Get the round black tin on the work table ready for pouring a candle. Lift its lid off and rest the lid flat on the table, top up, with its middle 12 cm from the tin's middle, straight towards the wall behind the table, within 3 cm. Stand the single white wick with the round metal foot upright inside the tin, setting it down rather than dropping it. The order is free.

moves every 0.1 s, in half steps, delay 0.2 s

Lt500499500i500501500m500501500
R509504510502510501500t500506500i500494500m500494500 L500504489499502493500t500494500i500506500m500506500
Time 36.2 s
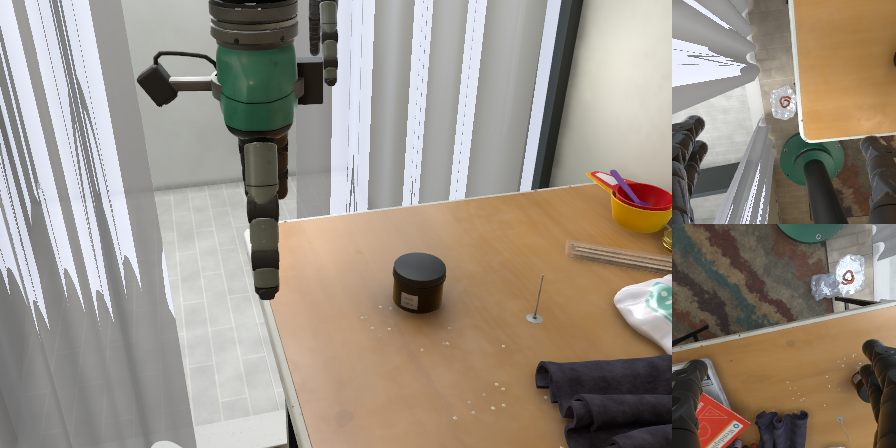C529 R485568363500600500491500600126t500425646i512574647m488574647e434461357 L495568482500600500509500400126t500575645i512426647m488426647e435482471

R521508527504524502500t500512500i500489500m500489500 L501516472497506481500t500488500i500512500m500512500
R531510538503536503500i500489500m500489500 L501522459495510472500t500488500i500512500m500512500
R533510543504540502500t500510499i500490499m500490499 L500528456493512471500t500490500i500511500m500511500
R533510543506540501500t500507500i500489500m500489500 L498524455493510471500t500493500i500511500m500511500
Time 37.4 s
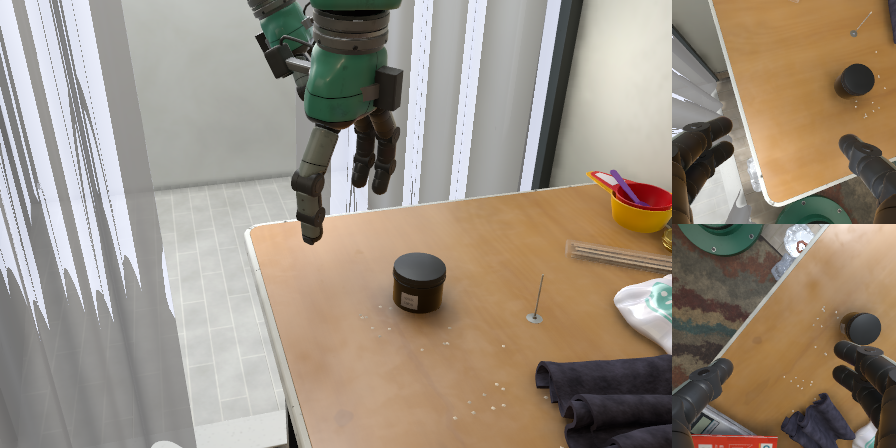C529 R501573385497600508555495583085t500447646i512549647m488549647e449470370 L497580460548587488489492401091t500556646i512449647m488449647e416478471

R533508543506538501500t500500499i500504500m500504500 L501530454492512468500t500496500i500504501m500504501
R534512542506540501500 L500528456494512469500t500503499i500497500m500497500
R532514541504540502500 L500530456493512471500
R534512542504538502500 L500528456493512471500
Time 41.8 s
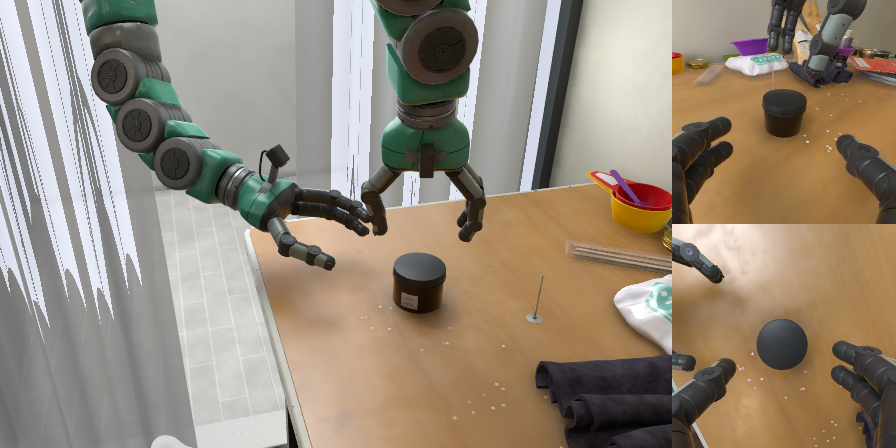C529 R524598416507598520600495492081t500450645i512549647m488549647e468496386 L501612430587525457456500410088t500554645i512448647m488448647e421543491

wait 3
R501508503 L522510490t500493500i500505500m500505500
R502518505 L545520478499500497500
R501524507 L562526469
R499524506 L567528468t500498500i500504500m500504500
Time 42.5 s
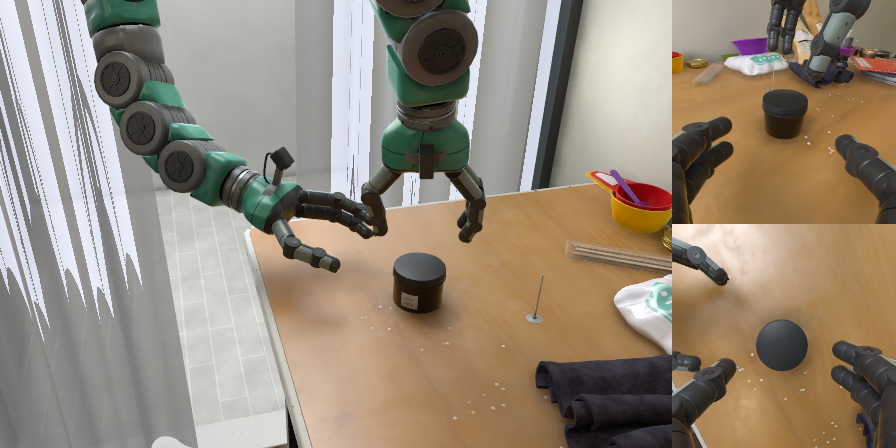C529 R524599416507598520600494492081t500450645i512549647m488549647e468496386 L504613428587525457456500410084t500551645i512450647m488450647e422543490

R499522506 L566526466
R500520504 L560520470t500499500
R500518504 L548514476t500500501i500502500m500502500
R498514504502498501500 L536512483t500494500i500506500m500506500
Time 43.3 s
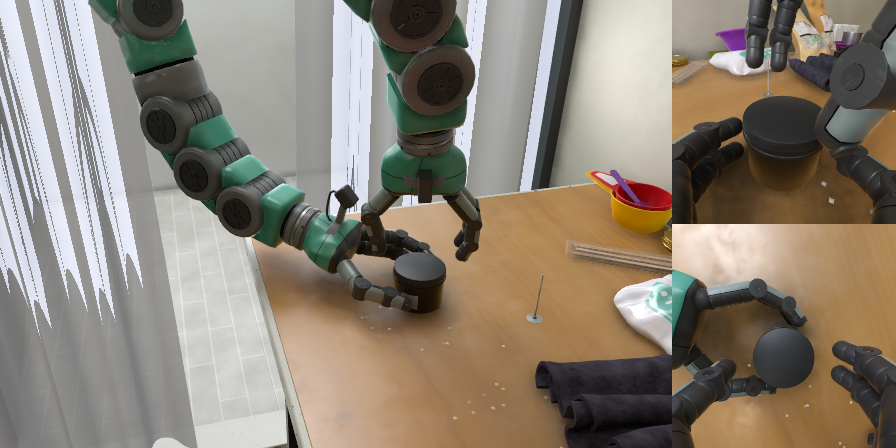C529 R524606418506598520600495493081t500450645i512549647m488549647e471501388 L523620419587524457455500410070t500545646i512457647m488457647e437548466

L500500500
hold
R501506503 Lt500494500i500506500m500506500
R501514503 L502500501t500489500i500511500m500511500
R502520505 L502502501501500503500t500496500i500503500m500503500
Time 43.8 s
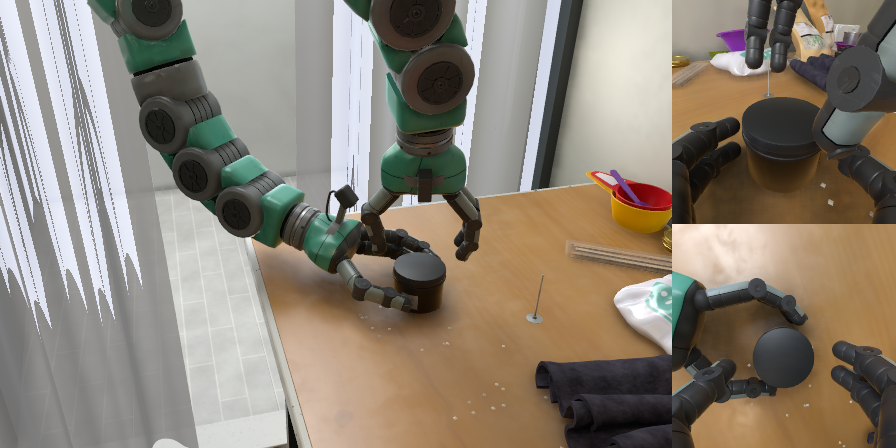C529 R524606418507598520600495493081t500450645i512549647m488549647e470501388 L523620419587524457456500410074t500546646i512455647m488455647e437548466

R502520505 Li500501500m500501500
R502520505 Lt500501500i500501500m500504500
R503518503 Lt500494499i500505499
R501514503 Lt500487498i500510499m500510499
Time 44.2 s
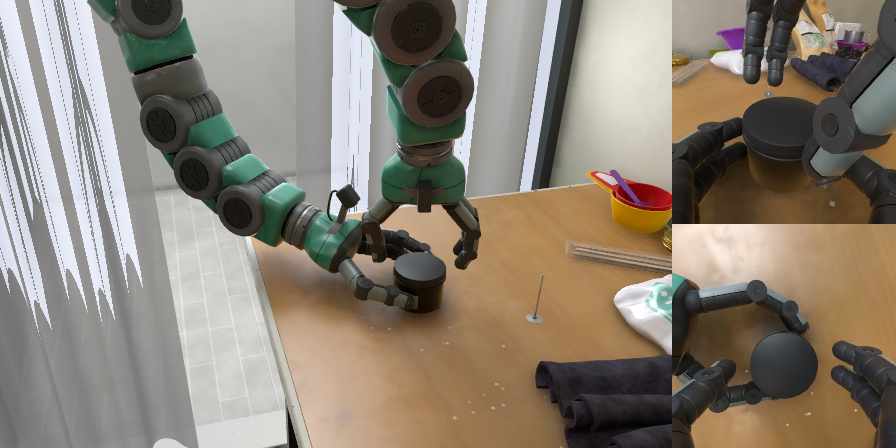C529 R525610419506598520600495493081t500450645i512549647m488549647e472504389 L523620419587525457456500410063t500541646i512461647m488461647e437548466

Lt500499500i500504500m500501500
R500502500 Lt500496500i500504500m500505499
Lt500489498i500508499m500510498
Lt500482496i500512498m500514497
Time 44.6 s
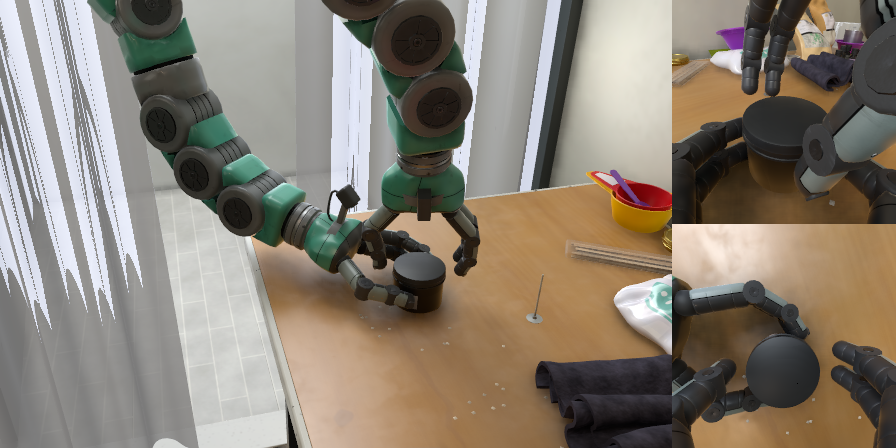C529 R525612419507598520600495493081t500450645i512549647m488549647e472506389 L523620419587525457456500410058t500539645i512464646m488464647e437548466

Lm500513498
Rt500503500m500499500 Lt500483497i500512498m500514498
Rt500511500m500488500 Lt500485497m500513498
Lt500486498i500511498
Rm500488500 Lt500487498i500510498m500512498
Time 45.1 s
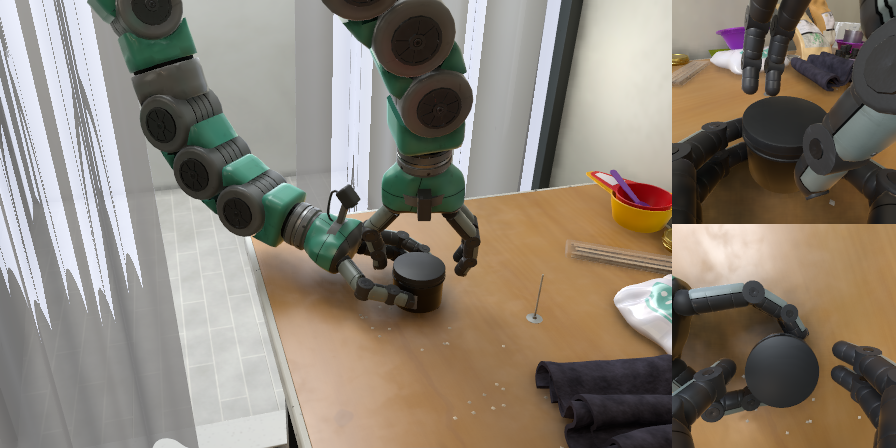C529 R525612419507598520600495493081t500451645i512549647m488549647e472506389 L523620419587525457456500410055t500537645i512464646m488465646e437548466

Rt500504500m500492500
Rt500506500m500492500 Lt500488498i500509499
Rt500509499m500489499 Lm500511498
Rt500511499m500488499
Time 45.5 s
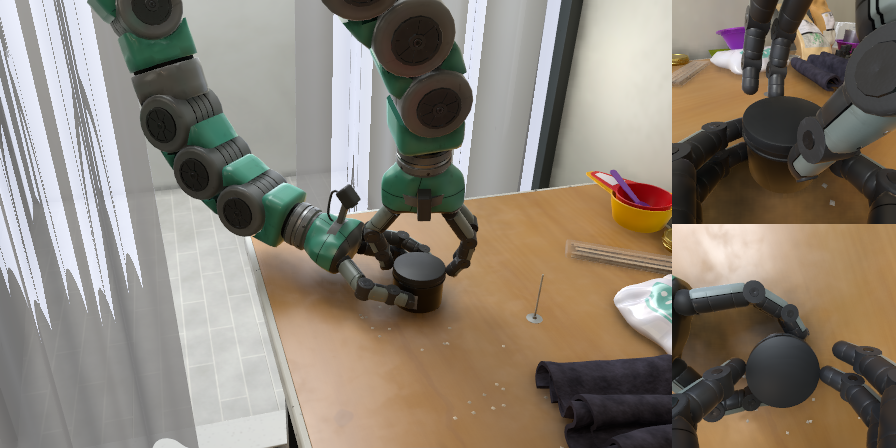C529 R525612419507598520600495493067t500459646i512549647m488538647e472506389 L524620419587525457456500410056t500537645i512465646m488465646e437548466

Rt500513498
Rt500513498
Rt500513498
Rt500513498
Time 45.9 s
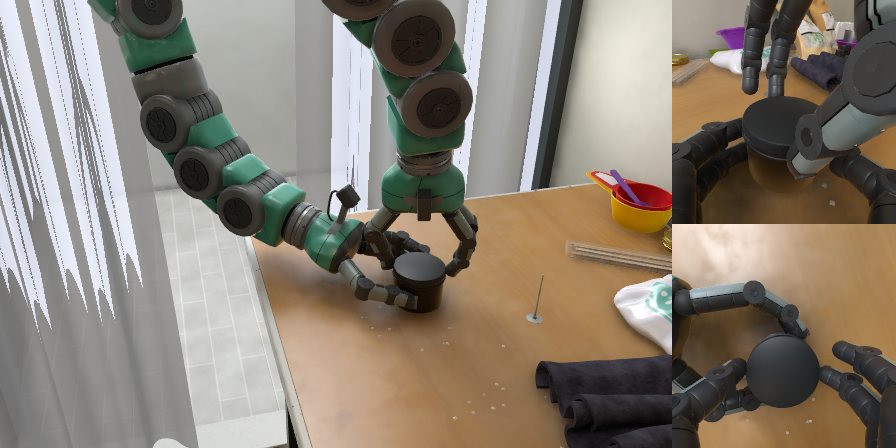C529 R525612419506598520600495493065t500460646i512549647m488537647e472506389 L524620419587525457456500410056t500537645i512464646m488465646e437548466

hold
hold
R502494501
R500484500
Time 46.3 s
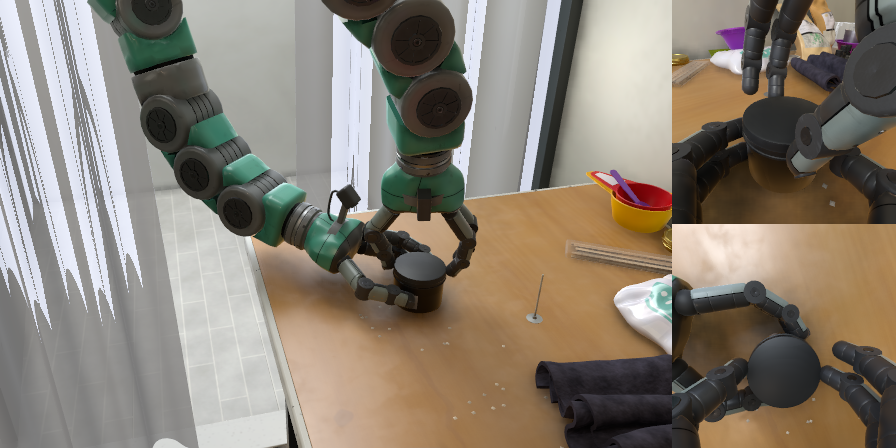C529 R525612419506598520600495493065t500461645i512549647m488538648e472506389 L524620419587525457456500410056t500537645i512464647m488465646e437548466

R500474500500502500500
R502468501
R502476501
R500488500 Lm500511499
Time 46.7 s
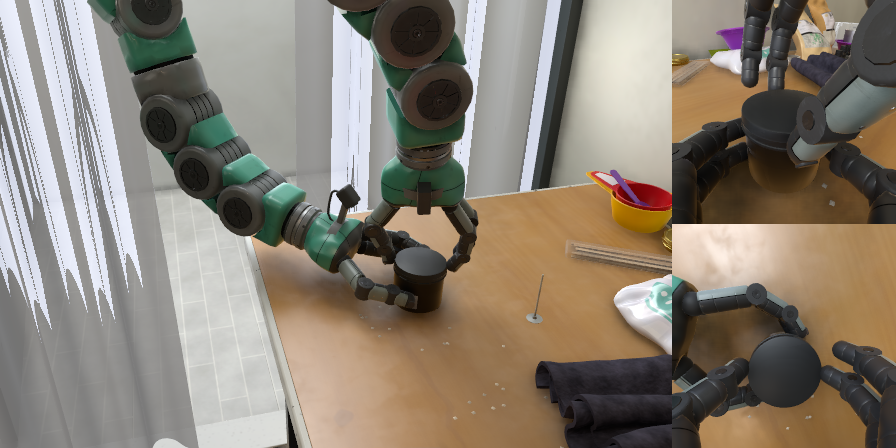C529 R525609419507598520600495492064t500462645i512549647m488539648e472504389 L524620419587525457456500410056t500537645i512464647m488465646e437548466

hold
hold
hold
hold
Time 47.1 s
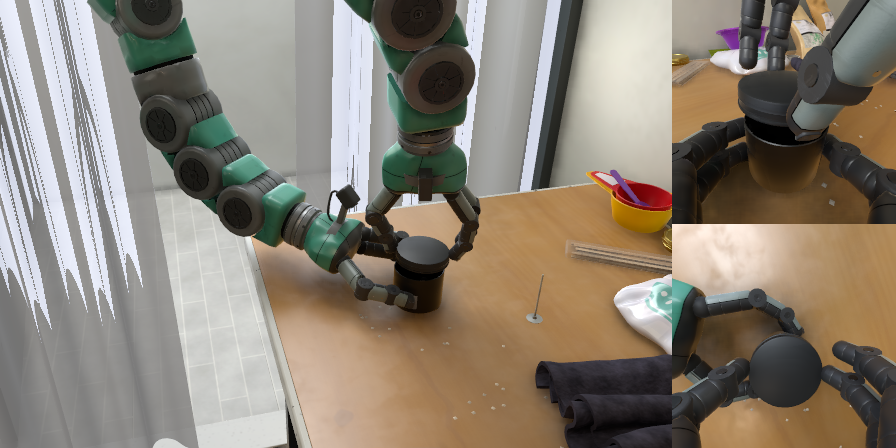C529 R525606419507598520600495492064t500463645i512549647m488539648e471502389 L523620419587525457456500410056t500537645i512464647m488465647e437548466

R506500501 Lt500489499i500508499m500510499
R531498509 Lt500495499i500504499m500505499
R558496517 Lt500501500i500499500m500499500
R577500524500498500500
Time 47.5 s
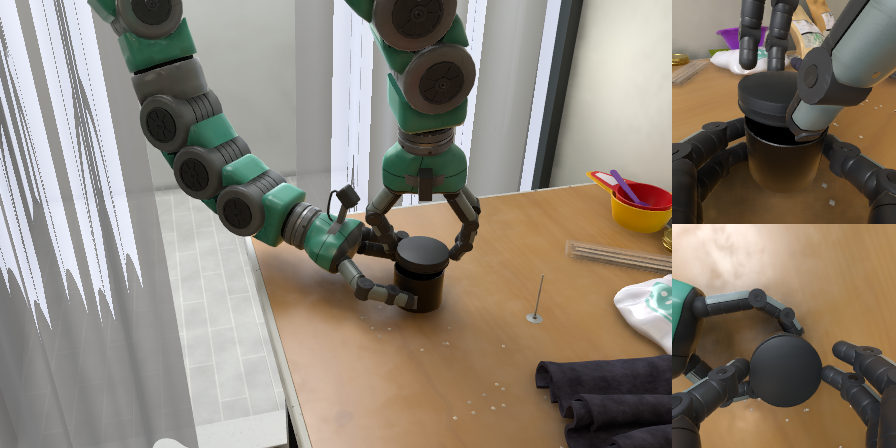C529 R525606419507598520600495492064t500463645i512549647m488539648e471502389 L523620419587525457456500410056t500537645i512464647m488465647e437548466

R589508527501498498500e561568505 Lt500501500i500498500m500498500
R583520524e555576514 Lt500502500i500498500m500498500
R570534520e547582517 Lt500503500i500496500m500496500
R559540515e537588516 L497500501t500509500i500491500m500491500
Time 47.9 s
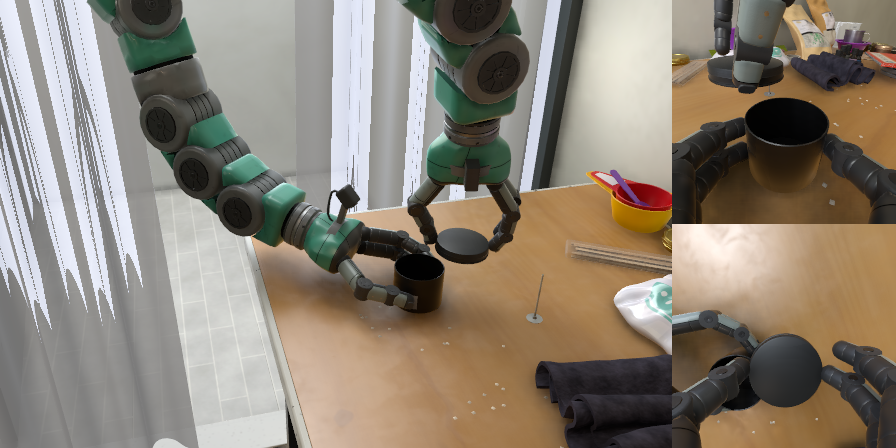C529 R540605424506598519600495493064t500463645i512549647m488539648e481512389 L523620419587525457456500410059t500539645i512463647m488463647e437548466

R543552512 L489496506t500513500i500486500m500486500
R523560508 L475492513
R510556502 L461488520
R504540502 L447484526498500499500t500502500
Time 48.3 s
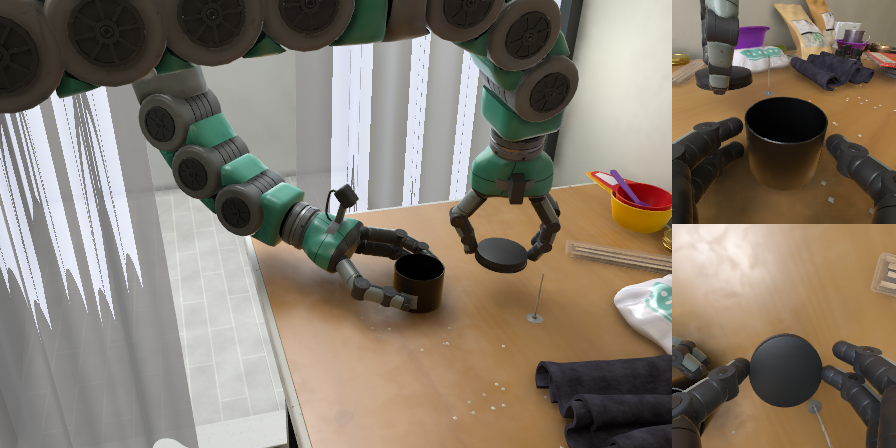C529 R552613427506598519600495493064t500463645i512549647m488539648e490531392 L522620419587525457456500410074t500547645i512455647m488455647e436547467

R500522500 L436474531i500499500
L433458533
L437446529e439474582
L446442528
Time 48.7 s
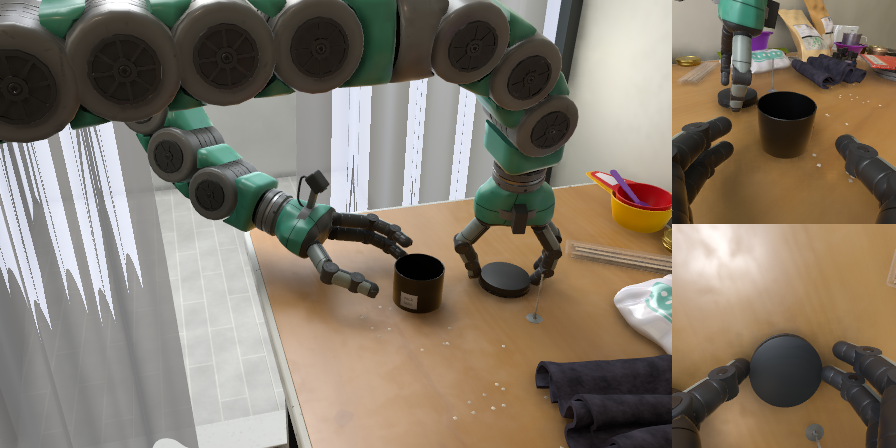C529 R554622428507598520600495493064t500463645i512549647m488539648e492537393 L512617424588524458457500410088t500553645i512448647m488448647e429545478

L455444522
L464454517
L481476509
L494492504501502498500
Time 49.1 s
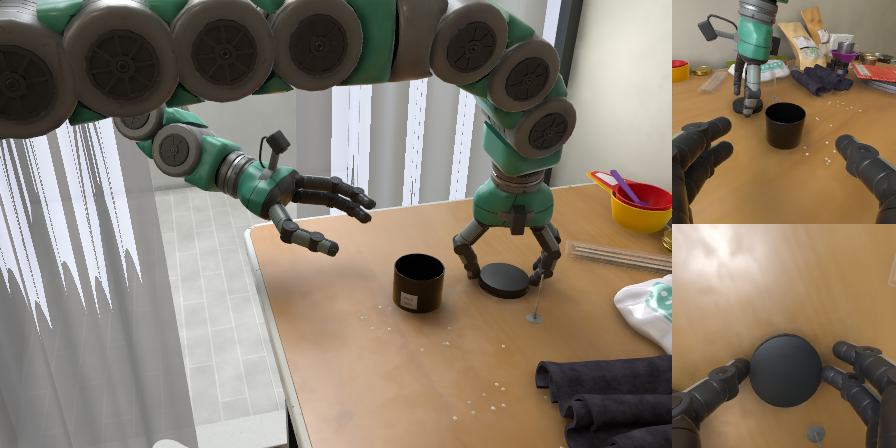C529 R554622428507598520600495493064t500463645i512549647m488539648e491537393 L501605430588524459457500410088t500553645i512448647m488448647e417539493

hold
hold
hold
hold
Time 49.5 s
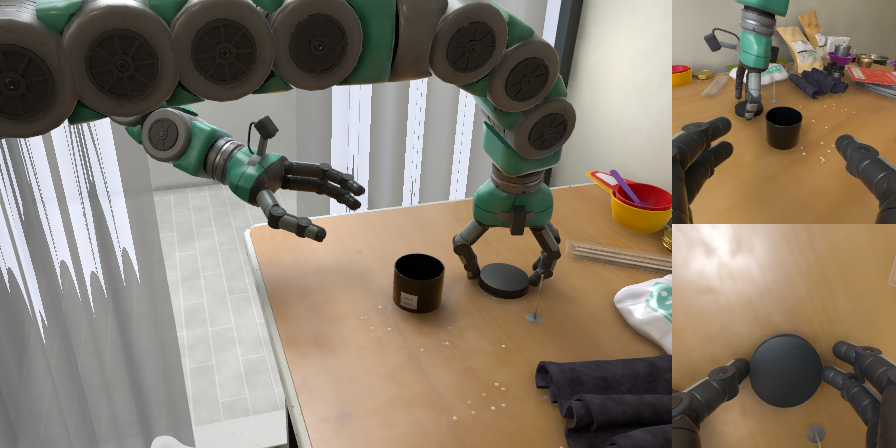C529 R553622428507598520600494493064t500463645i512549647m488539648e491537393 L498602431588524458457501410088t500553645i512448647m488448647e415537495

hold
hold
hold
hold
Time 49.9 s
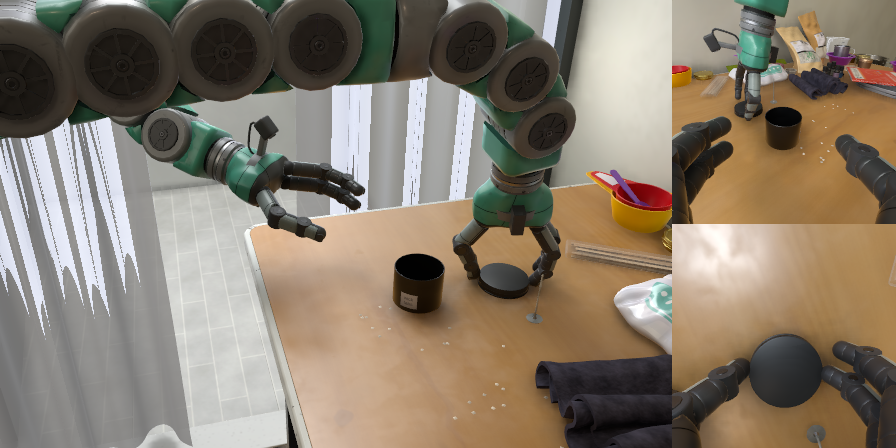C529 R553622428507598520600494493064t500463645i512549647m488539648e491537393 L498602431587524458456501410088t500553645i512448647m488448647e415537495

hold
hold
hold
hold
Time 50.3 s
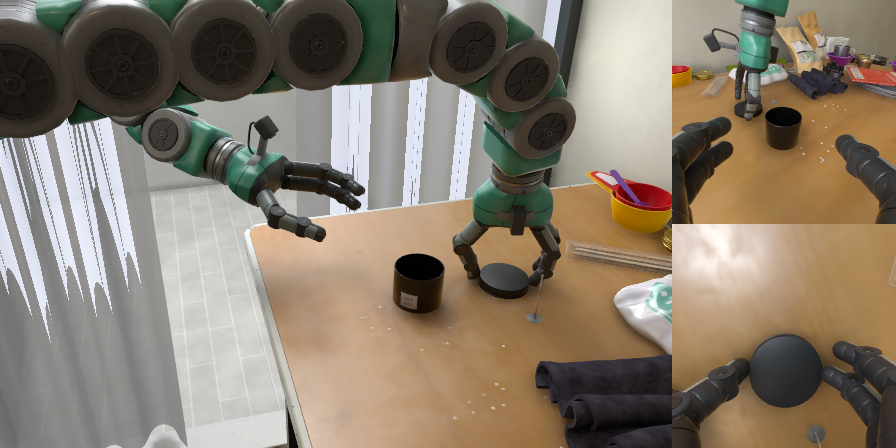C529 R553622428507598520600494493064t500463645i512549647m488539648e491537393 L498602431587524458456501410088t500553645i512448647m488448647e415537495

hold
hold
hold
hold
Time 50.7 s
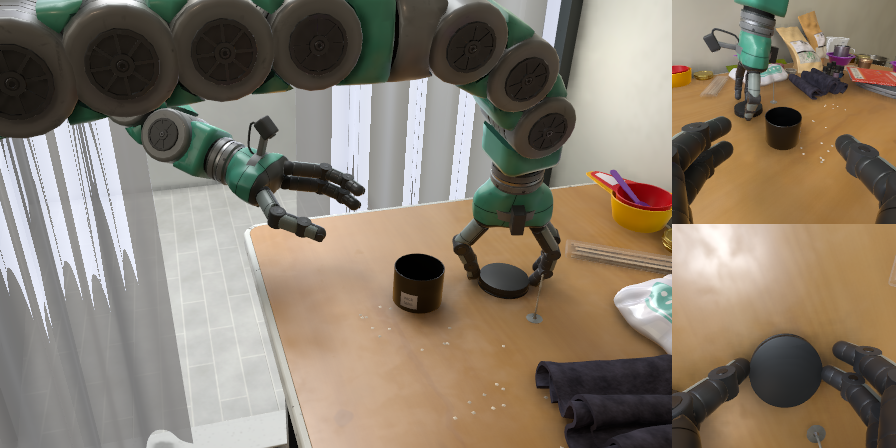C529 R553622428507598520600494493064t500463645i512549647m488539648e491537393 L498602431587524458456501410088t500553645i512448647m488448647e415537495

hold
hold
hold
hold
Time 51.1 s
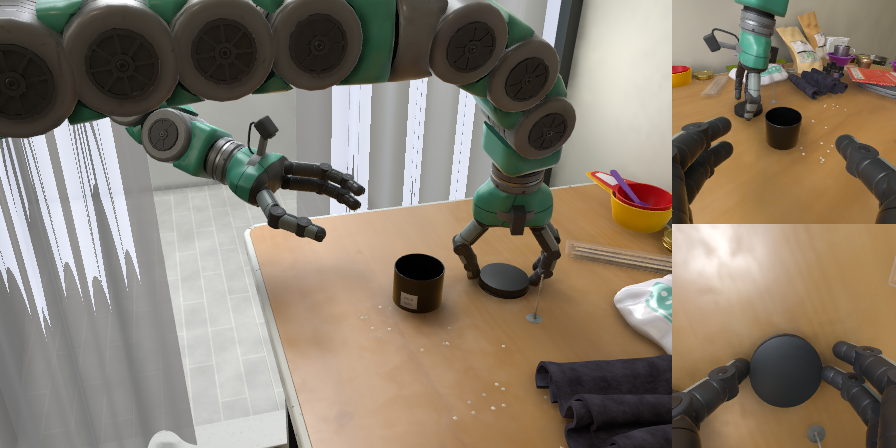C529 R553622428507598520600494493064t500463645i512549647m488539648e491537393 L498602431587524458456501410088t500553645i512448647m488448647e415537495

hold
hold
hold
hold
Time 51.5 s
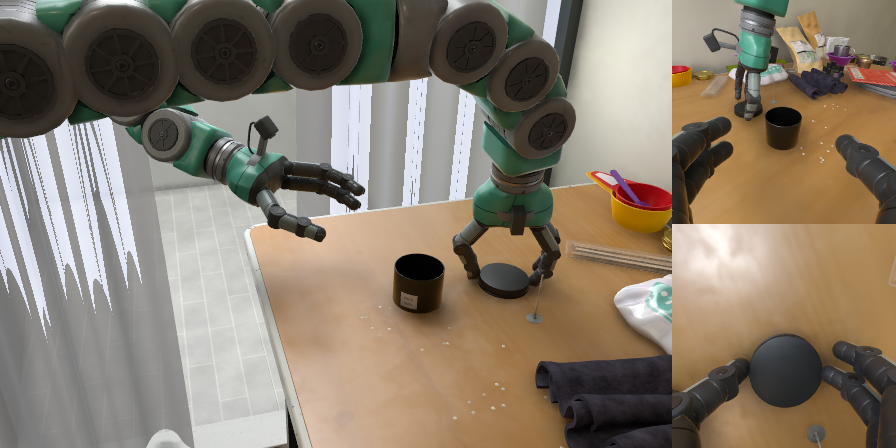C529 R553622428507598520600494493064t500463645i512549647m488539648e491537393 L498602431587524458456501410088t500553645i512448647m488448647e415537495

hold
hold
hold
hold
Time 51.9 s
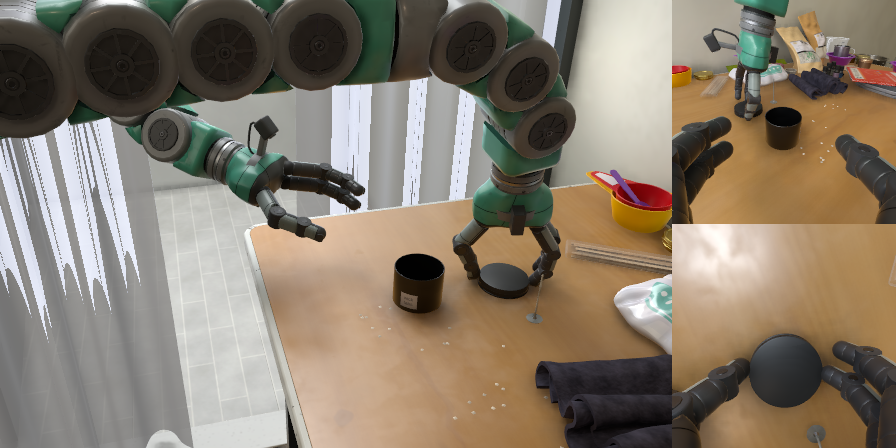C529 R553622428507598520600494493064t500463645i512549647m488539648e491537393 L498602431587524458456501410088t500553645i512448647m488448647e415537495

hold
Rt500498500m500486498
Rt500499500m500493499
Rt500501500m500501500
Rt500503500i500501500
Rt500502500i500502500m500504500
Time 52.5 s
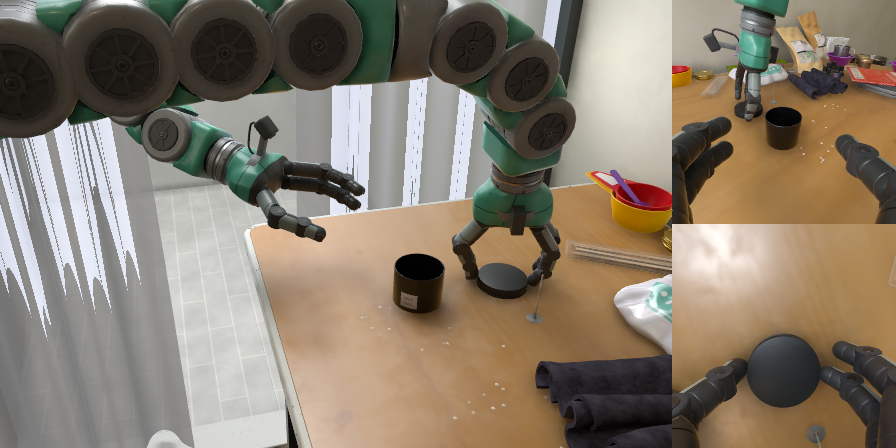C529 R553622428507598520600494493066t500459645i512549647m488537648e491537393 L498602431587524458456501410088t500553645i512448647m488448647e415537495

Rt500499500i500503500m500503500
Rt500498500
Ri500501500m500502500
Rt500495500i500498500
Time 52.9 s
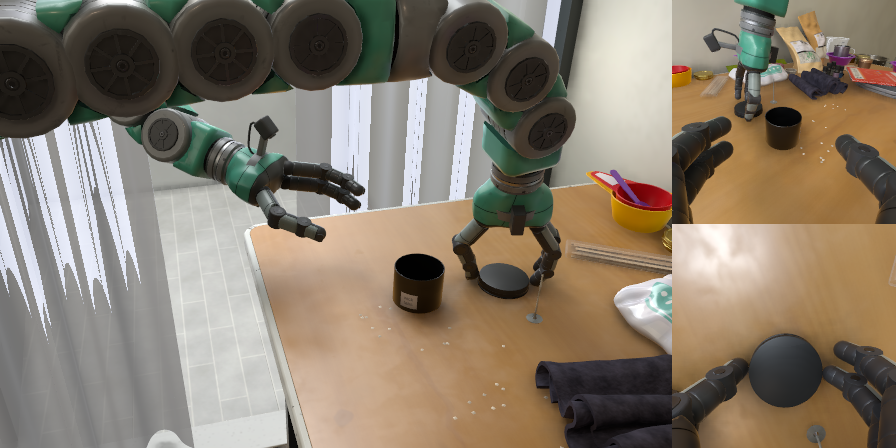C529 R553622428507598520600494493068t500461646i512550647m488542648e491537393 L498602431587524458456501410088t500553645i512448647m488448647e415537495

R500486500i500497500m500501499
R500466500i500496500m500501499
R502444496498500499500i500495500
R505428489495498498500i500495500
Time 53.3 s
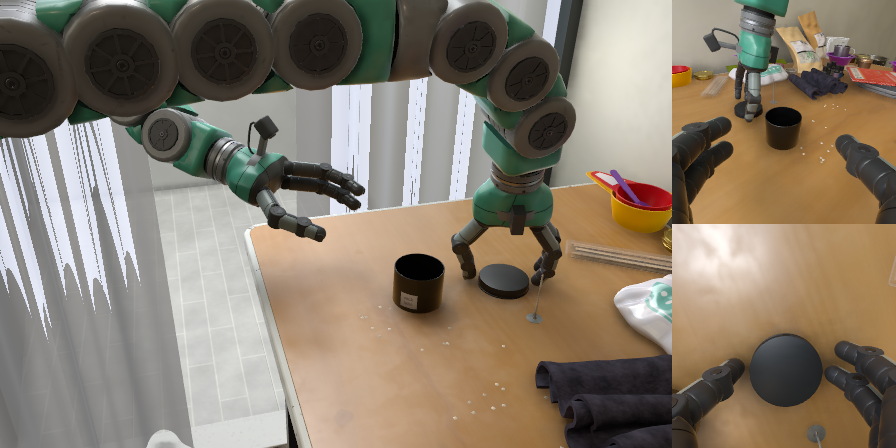C529 R553621428507598520600495493073t500457646i512550647m488543648e491536393 L498602431587524458456501410088t500553645i512448647m488448647e415537495

R507420484494496495500
R507422479494494495500
R504444482495494498500
R502476490
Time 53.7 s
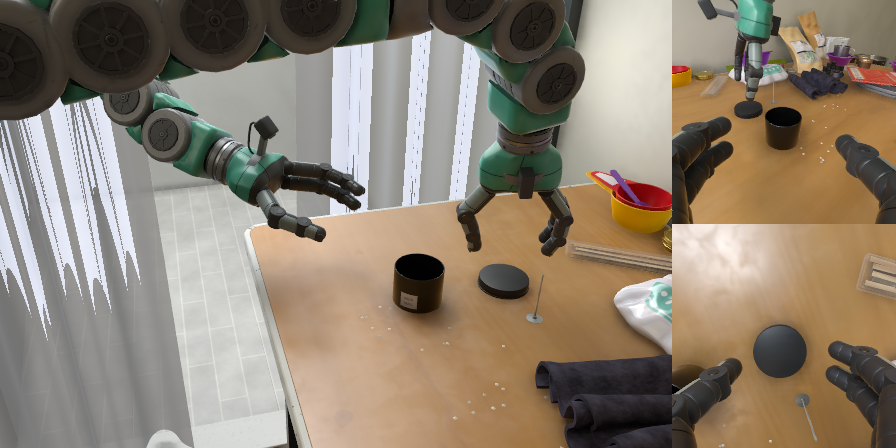C529 R554607426509598517600492494072t500455646i512545647m488544647e490528392 L498602431587524458456501410088t500553645i512448647m488448647e415537495

hold
hold
R498500499
R484498493498498499500t500506500i500494500m500494500
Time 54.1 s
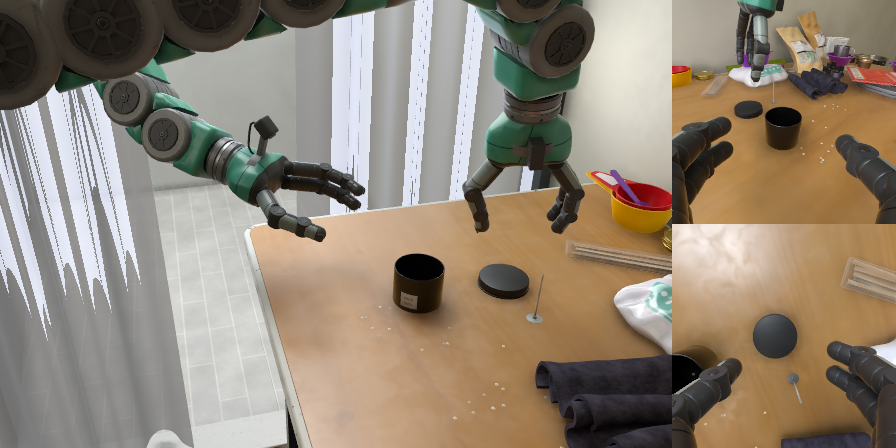C529 R555600423509598515600491497071t500455646i512544647m488544647e489524392 L498602431587524458456501410088t500553645i512448647m488448647e415537495

R468496483497498497500t500512500i500489500m500489500e473440481
R460492478497498497500t500512500i500488500m500488500e469436477
R475492473495496498500t500512500i500488500m500488500e477460483
R491488481495494498500t500512500i500488500m500488500
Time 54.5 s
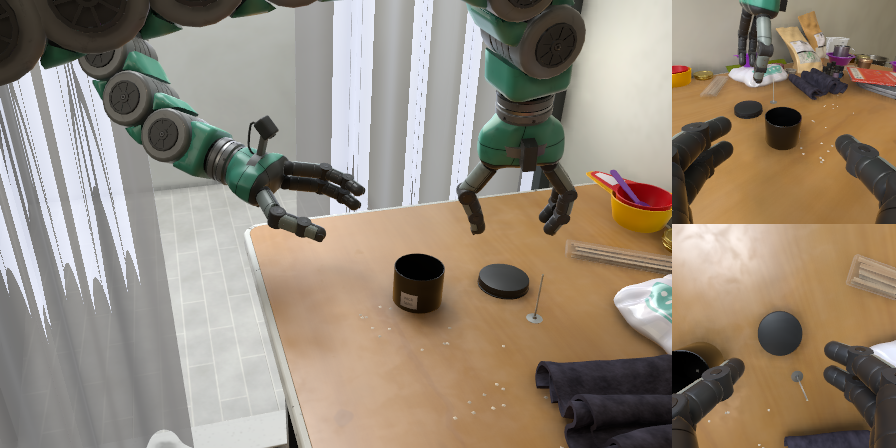C529 R552600422510598514599490498063t500460646i512540647m488540647e486518390 L498602431587524458456500410088t500553645i512448647m488448647e415537495

R506490481493494497500t500512500i500487500m500487500
R507492484493494497500t500503499i500497499m500497499
R509494484494494495500t500510497i500492498m500492498
R510494483492494494500t500503500i500496500m500496500
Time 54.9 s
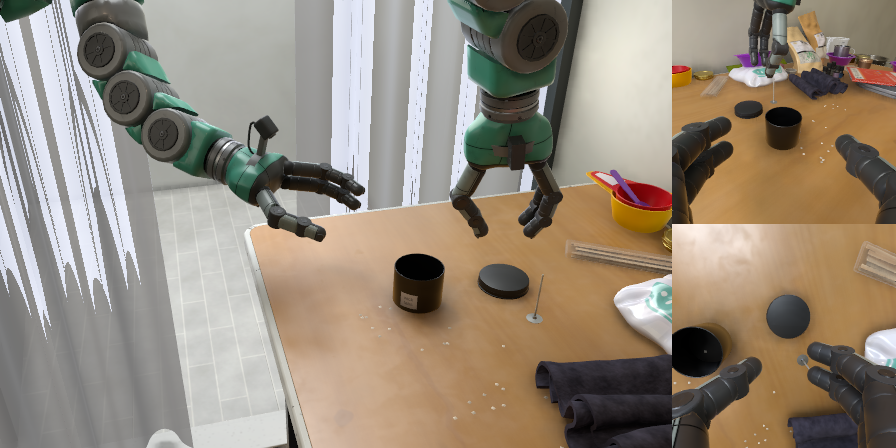C529 R549598417513599511599487502034t500475646i512526647m488526647e483512388 L498602431587524458456501410088t500553645i512448647m488448647e415537495

R510496483492494494500t500508499i500493499m500493499
R508498482493494497500t500498502i500501501m500501501
R509500480493494497500t500502500i500498500m500498500
R513502482493494497500t500498501i500501501m500501501
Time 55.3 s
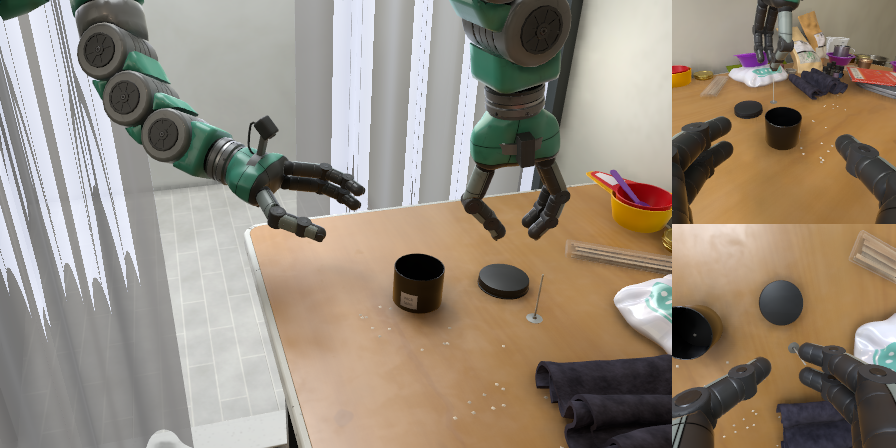C529 R551597413516599506598484507021t500481645i512519646m488519646e483511388 L498602431587524458456501410088t500553645i512448647m488448647e415537495

R517504486494494495500
R523504488494496495500
R522506490495496496500
R522506490495496498500
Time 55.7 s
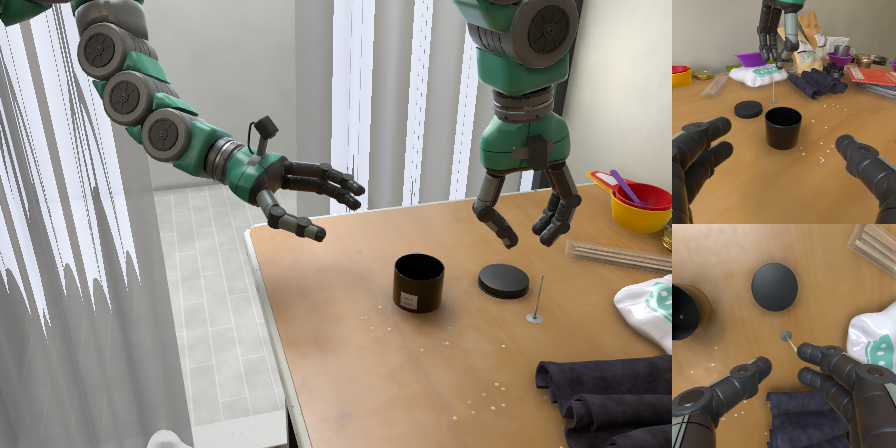C529 R554597410518598502598482512021t500481645i512519647m488519647e483512387 L498602431587524458456501410088t500553645i512448647m488448647e415537495

R521502492
R520502496497498497500
R511504496
R503502499498498499500
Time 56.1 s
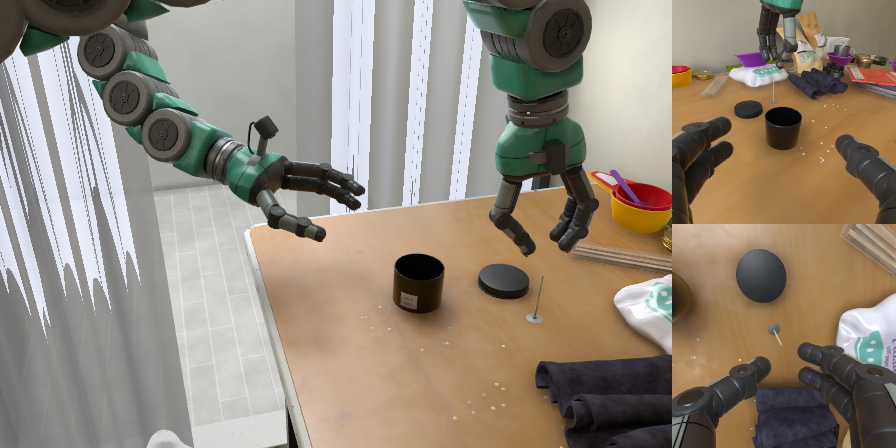C529 R558598408520598499597480515022t500480645i512520647m488520647e486517387 L498602431587524458456501410088t500553645i512448647m488448647e415537495

hold
hold
R500530500
R498558499
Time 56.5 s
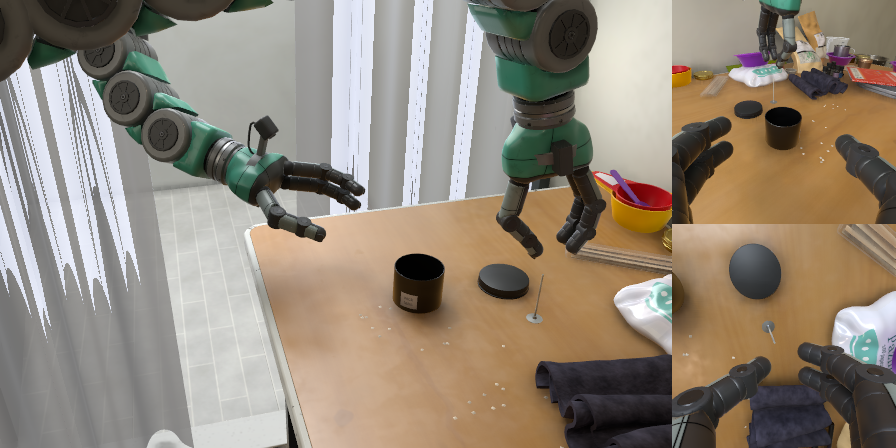C529 R560598407521598498596480517022t500480645i512520647m488520647e487518387 L498602431587524458456501410088t500553645i512448647m488448647e415537495

R496564498
R499544497
R503522499
R500508500
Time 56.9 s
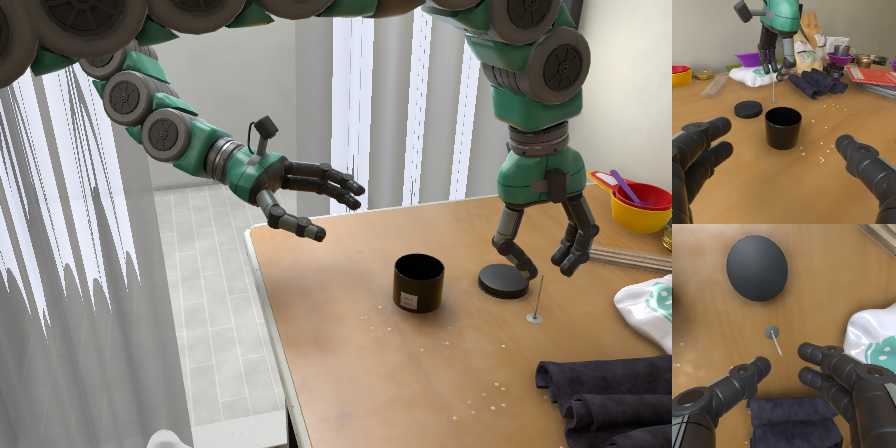C529 R559607407520598498597480517022t500480645i512520647m488520647e487523387 L498602431587524458456501410088t500553645i512448647m488448647e415537495

hold
R500498500
hold
hold
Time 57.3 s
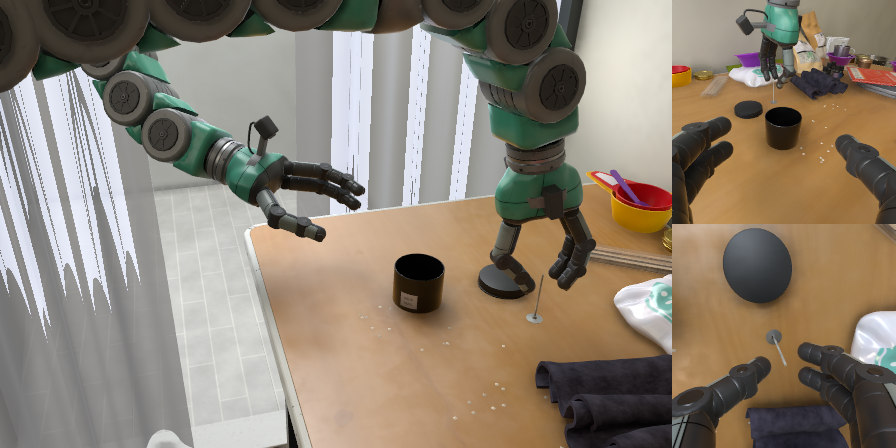C529 R559610407521598498596480517022t500480645i512520647m488520647e488524388 L498602431587524458456501410088t500553645i512448647m488448647e415537495

Rt500505500i500494500m500494500
hold
Rt500505500i500494500m500494500
Rt500505500i500494500m500494500
Rt500505500i500494500m500494500
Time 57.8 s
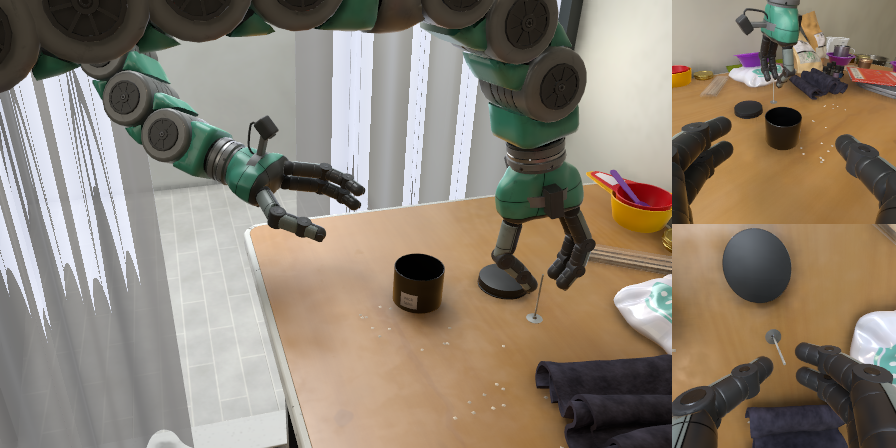C529 R559610407521598498596480517015t500483646i512516647m488516647e488524387 L498602431587524458456501410088t500553645i512448647m488448647e415537495

Rt500505500i500494500m500494500
Rt500505500i500494500m500494500
Rt500505500i500494499m500494499
Rt500501499i500498499m500498499
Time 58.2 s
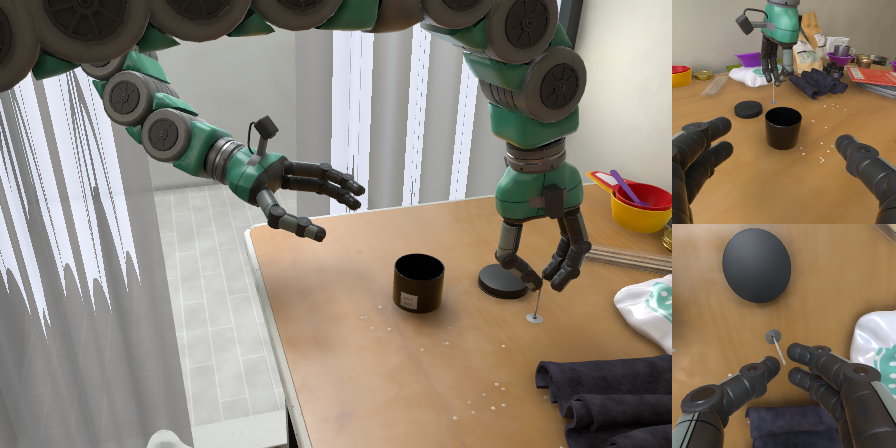C529 R559610407521598498596480517003t500489646i512510647m488510647e488524387 L498602431587524458456501410088t500553645i512448647m488448647e415537495

Rt500504498i500496498m500496498
Rt500505497i500495497m500497498
Rt500505498i500496498
hold
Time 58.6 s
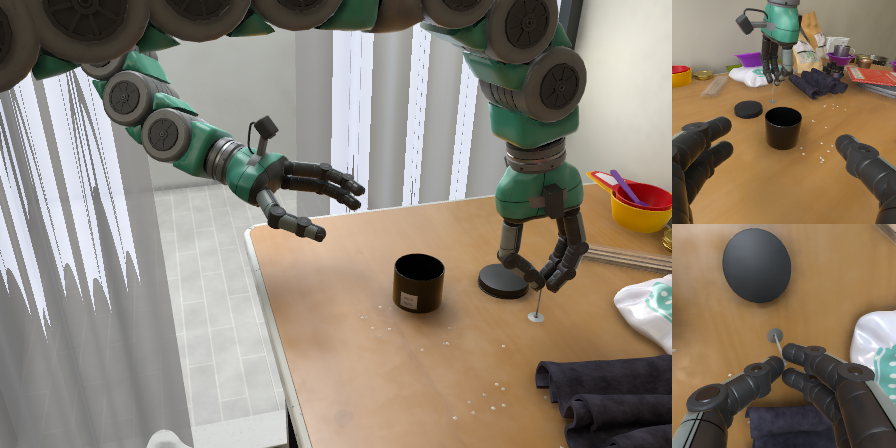C529 R559610407521598498596480517000t500492645i512506647m488505646e488524387 L498602431587524458456501410088t500553645i512448647m488448647e415537495

R500490500
R500474500t500503499i500496499
R500458500
R500448500
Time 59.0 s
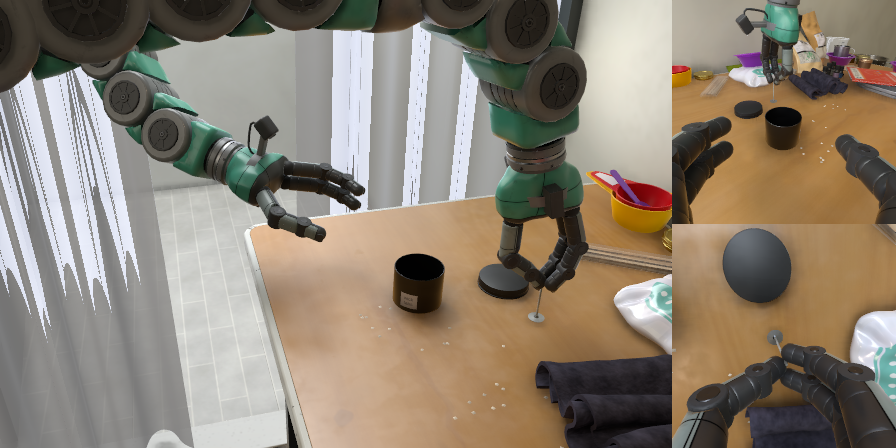C529 R559610407521598498596480517000t500493644i512506646m488504645e488524387 L498602431587524458456501410088t500553645i512448647m488448647e415537495

R500456500
R500478500
hold
hold
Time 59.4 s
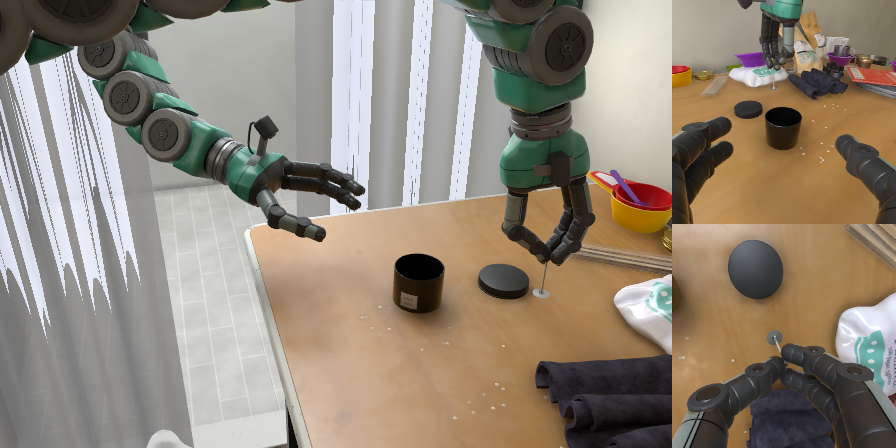C529 R560600407521598499596479517000t500493645i512506647m488504645e486518387 L498602431587524458456501410088t500553645i512448647m488448647e415537495

hold
R500500500
R497496501
R482480505502500501500
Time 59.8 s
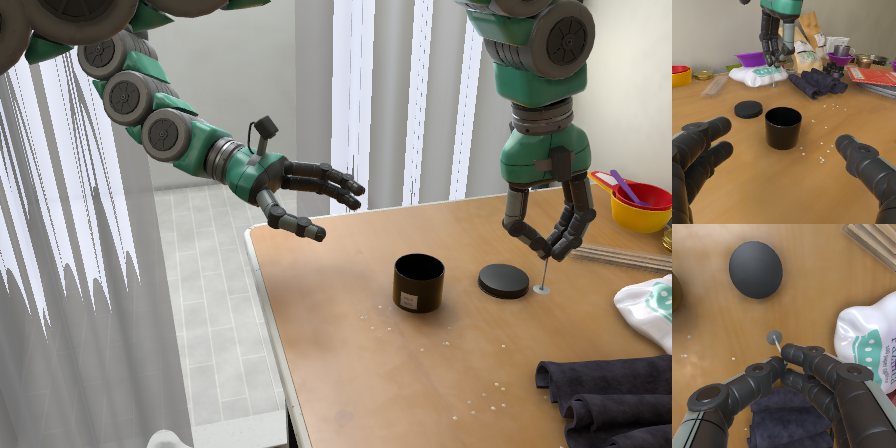C529 R559600407521598498596479517000t500493645i512506647m488504645e486518387 L498602431587524458456501410088t500553645i512448647m488448647e415537495

R462466511
R436466520e450432513
R419480525499500502500
R405492526
